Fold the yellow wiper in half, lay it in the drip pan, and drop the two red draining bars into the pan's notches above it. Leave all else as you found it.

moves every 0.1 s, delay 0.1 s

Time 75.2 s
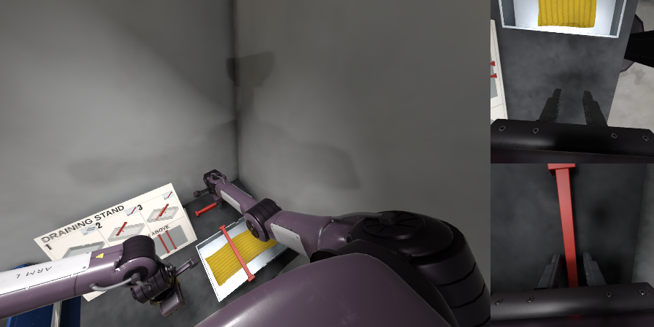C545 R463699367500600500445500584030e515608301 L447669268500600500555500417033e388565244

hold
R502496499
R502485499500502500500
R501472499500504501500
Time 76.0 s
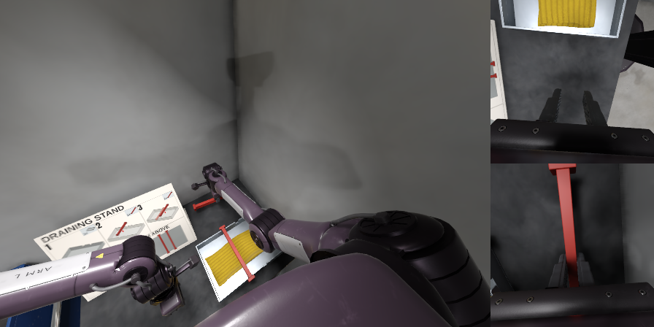C545 R464686367499600500458500591013e518614295 L447669268500600500555500417033e387565243

R518488478500518500500
R521496475500518500500
R522500474500518500500
R522500474500518500500
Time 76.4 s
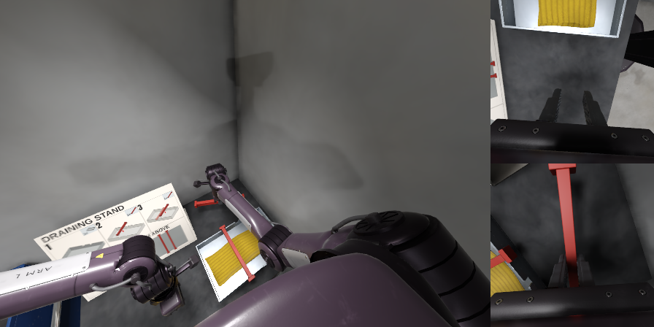C545 R471680358499600500485500599013e525621286 L447669268500600500555500417033e388565243

R521499475499518500500
R521499475499518499500
R521500474500518499500
R521500474500518500500
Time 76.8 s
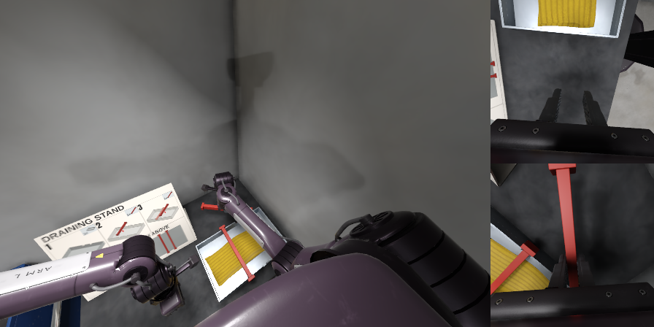C545 R480680347499600500513500599013e535626277 L447669268500600500555500417033e387565244

R521500474500518500500
R521499474500519500500e522504482
R521499474500518500500e522503482
R521500475500518500500e521501484
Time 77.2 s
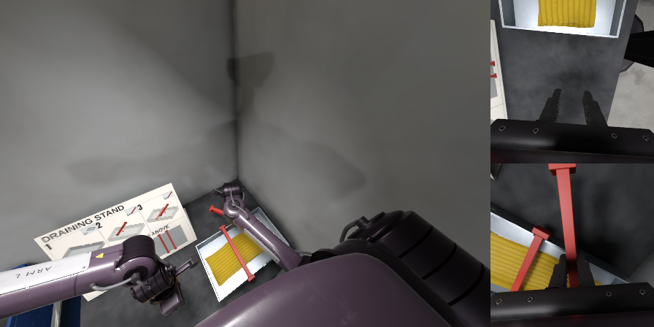C545 R489681336499600501541500591013e545629268 L447669268500600500555500417033e387565244

R521500475499518500500e521500485
R521500475499518499500e522498486
R520500474500518499500e522497486
R520501475500518500500e520496485
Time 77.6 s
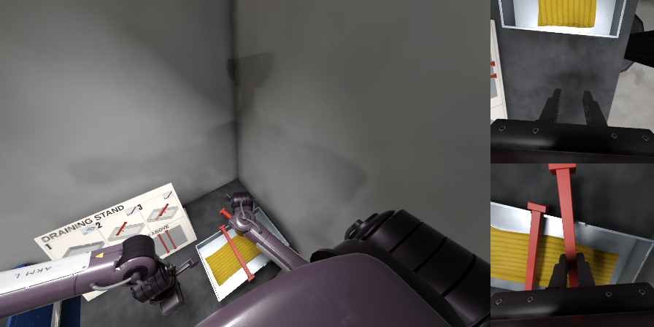C545 R498681325499600500564500576013e556629260 L447669268500600500555500417033e387565244

R517507478500517500500
R513511483500515500500
R507508491500508500500
hold
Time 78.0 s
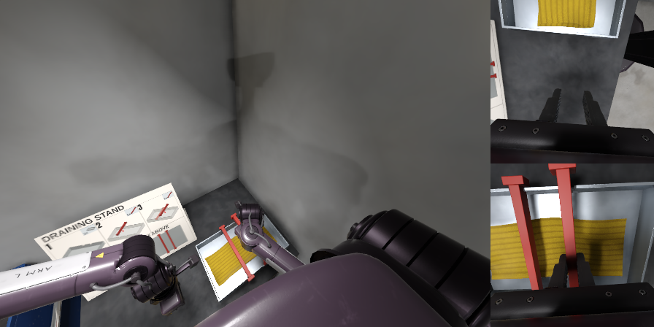C545 R505684317499600501582500557013e562628253 L447669268500600500555500417033e387565244

R500499500500500499500
hold
hold
R500501498
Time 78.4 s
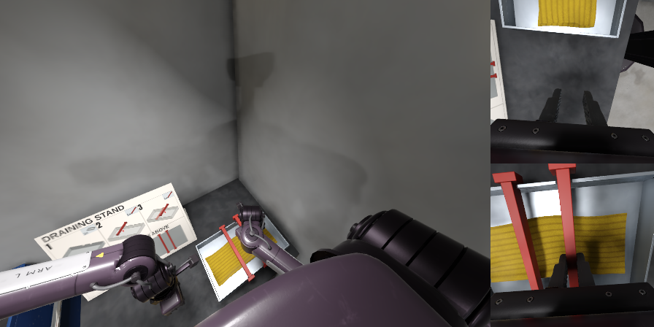C545 R505685316500600500583500556013e562627253 L447670268500600500555500417033e387565244

R499503497
R500506498
R500509499
R500510499
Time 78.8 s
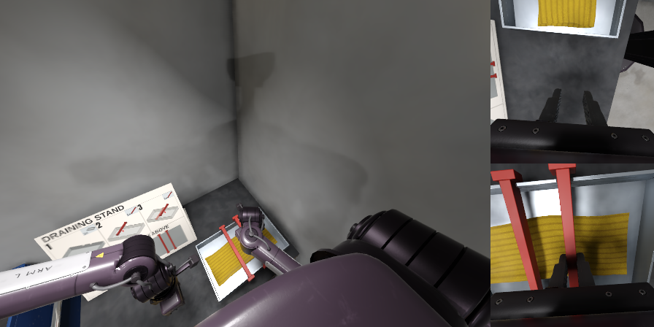C545 R505687316500600501583500556013e561628251 L447669268500600500555500417033e387565244

R501509499
R501506499
hold
hold
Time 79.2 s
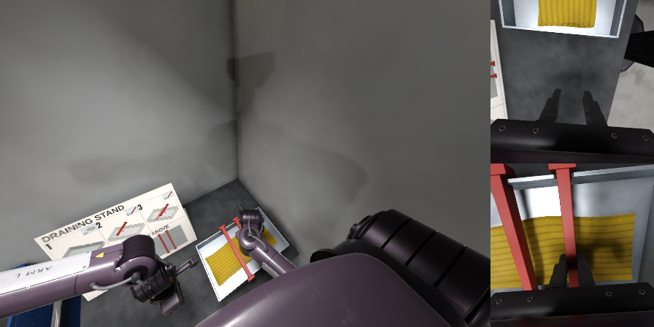C545 R505691316500600500583500556013e557628248 L447670268500600500555500417033e387565244

R501499499500500500520
hold
hold
hold
hold
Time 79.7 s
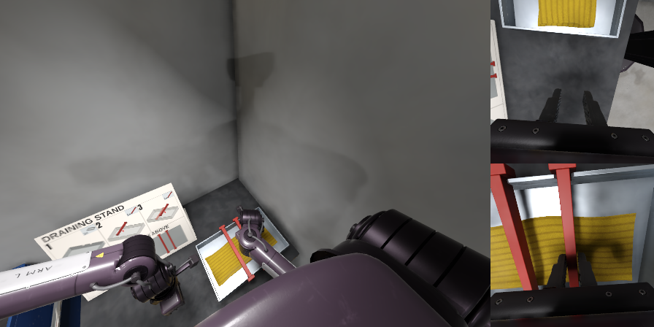C545 R505691316500600500583500556024e557628248 L447670268500600500555500417033e387565244

hold
R501498500
R501490500
R501480499
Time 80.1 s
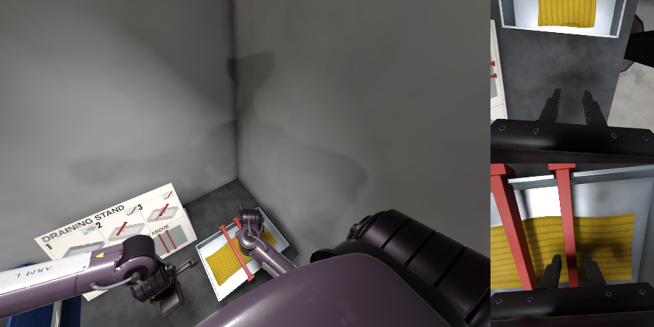C545 R505690316500600500583500556033e557628248 L447670268500600500555500417033e387565244

R502473497502500502500
R503470495504500503500
R505470492508500505500
R505473491511500508500
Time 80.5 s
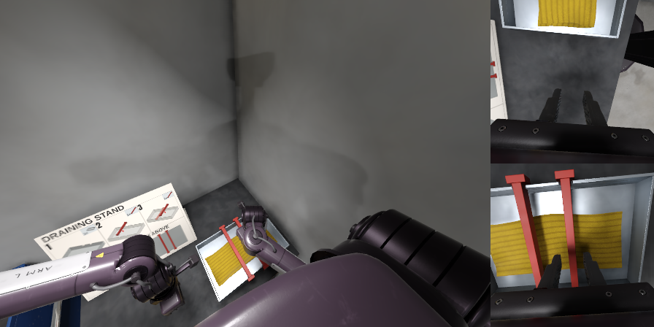C545 R506678314497600505583500556033e567626253 L447670268500600500555500417033e387565244

R505476490511500509500
R505479491510500507500
R503487495506500503500
R501496499502500501500
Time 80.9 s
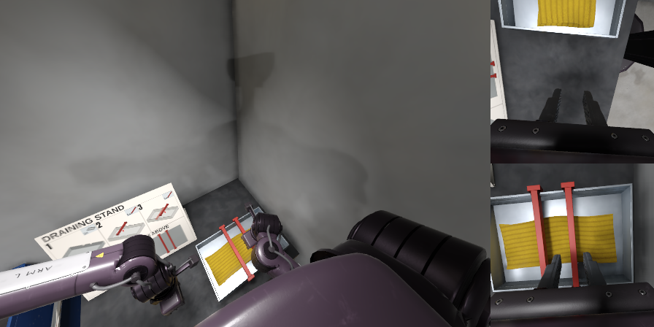C545 R508668311485597520583501556033e571622238 L447669269500600500555500417033e387565245

hold
hold
hold
hold
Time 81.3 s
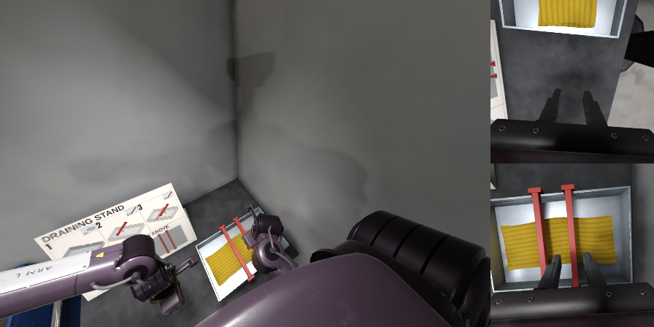C545 R508668311485597521583501556033e570621236 L447670269500600500555500417033e387565244

R501500497
hold
hold
hold
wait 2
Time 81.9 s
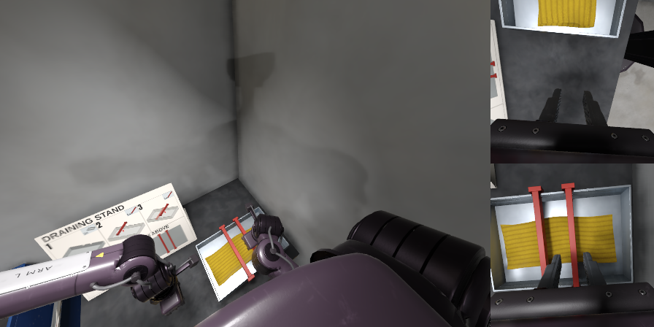C545 R508668311485597521583501556033e570621236 L447670269500600500555500417033e387565244

hold
hold
R500499499
hold
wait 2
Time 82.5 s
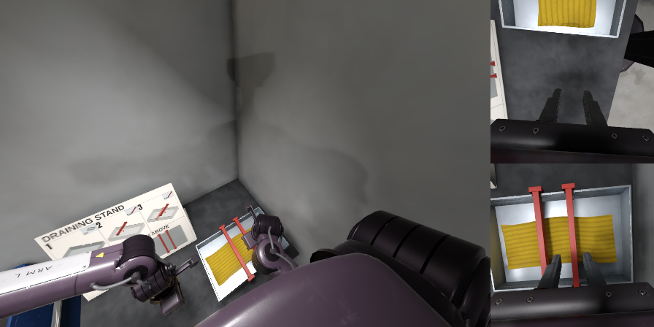C545 R508668311485597521583501556033e571621236 L447670269500600500555500417033e387565244

hold
hold
hold
hold
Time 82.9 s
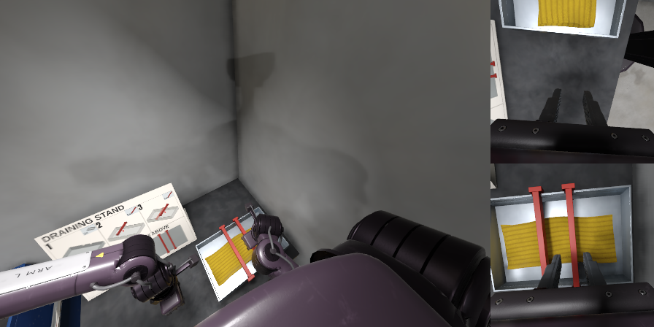C545 R508668311485597521583501556033e571621236 L447670269500600500555500417033e387565244

done
